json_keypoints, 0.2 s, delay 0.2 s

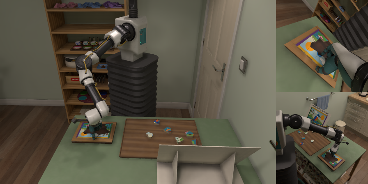R 83 -591 35, 3 -4 -100, -67 74 -5, 32, tips 15 14 124, 15 79 126, 7 43 74, -10 40 66, -21 39 59. Base. Camera 887 -1296 898, -49 73 -48, 83 55 -1
{"arm": {"points": [79.7, -585.9, 154.9, 100.6, -610.2, 36.3, 65.5, -571.9, 33.7], "thumb": [15.1, 14.2, 124.1], "index": [14.8, 78.9, 125.8], "middle": [6.7, 43.5, 74.1], "ring": [-9.8, 40.5, 65.9], "little": [-21.3, 39.4, 59.0]}, "base": [0.0, 0.0, 0.000]}

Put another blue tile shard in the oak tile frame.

{"arm": {"points": [85.6, -583.7, 177.3, 106.5, -608.7, 58.8, 71.4, -569.0, 56.1], "thumb": [15.2, 13.2, 124.1], "index": [14.8, 80.9, 124.8], "middle": [6.7, 43.5, 74.2], "ring": [-9.8, 40.6, 65.6], "little": [-21.4, 38.6, 59.9]}, "base": [0.1, 0.1, 0.000]}
